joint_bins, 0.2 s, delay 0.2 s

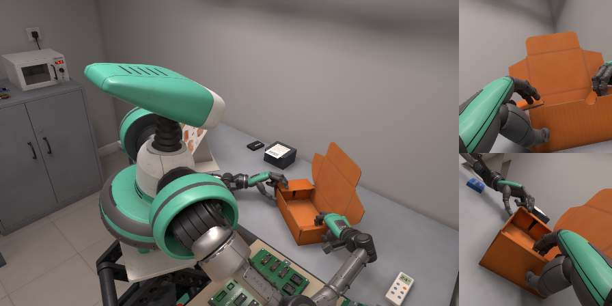R joints 41 46 -38 82 114 -61 -74, 529 -152 57, 12 45 -89, 21 86 46, 32, tips 15 29 123, 24 76 125, 6 76 125, -10 41 62, -21 39 56. L joints 2 35 -27 110 44 6 10, 502 73 69, 58 -66 -49, -65 -1 -76, 53, tips 15 -13 125, 24 -80 126, 6 -81 125, -10 -40 66, -21 -39 60. Torso joints 259. Base. Camera -130 -663 843, 39 75 -54, 90 -44 5

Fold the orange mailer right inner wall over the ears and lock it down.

128 128 128 128 128 128 128 35 129 131 127 128 125 128 128 126 128 128 128 126 128 128 128 128 128 128 128 128 128 128 101 128 128 128 128 128 128 128 128 128 128 128 128 128 128 128 128 128 128 128
